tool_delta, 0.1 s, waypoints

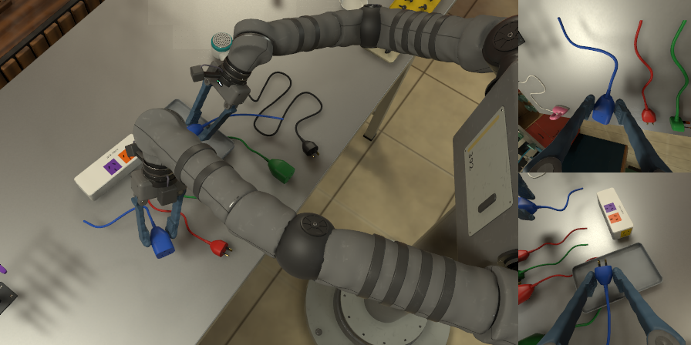R -92 1043 600, -47 81 -35, -59 0 81, 32. L -160 1020 335, -10 88 -46, 85 31 42, 40. Camera 1112, 4 90 42, 100 -5 0

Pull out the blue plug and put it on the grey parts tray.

R500500499500500499468 L521482528508507518461
